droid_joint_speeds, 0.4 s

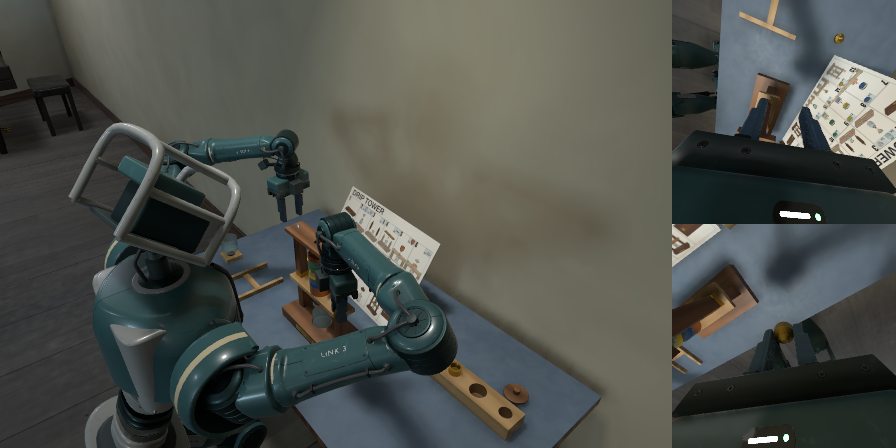R joints 119 40 -95 121 -64 91 -81, 338 -122 259, -1 0 -100, -32 -95 1, 26. L joints 126 48 -107 96 -66 98 -38, 450 245 302, 0 0 -100, 99 10 0, 45. Torso joints 281. Base. Camera -98 -717 924, 51 69 -51, 80 -60 -3

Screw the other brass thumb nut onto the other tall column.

[0.17, -0.57, 0.14, -0.87, 0.21, 0.28, -0.12, 1.00, -0.33, 0.11, -0.16, -0.26, -0.30, -0.28, -0.32, 0.60, -0.001, 0.000, 0.000, 0.000]
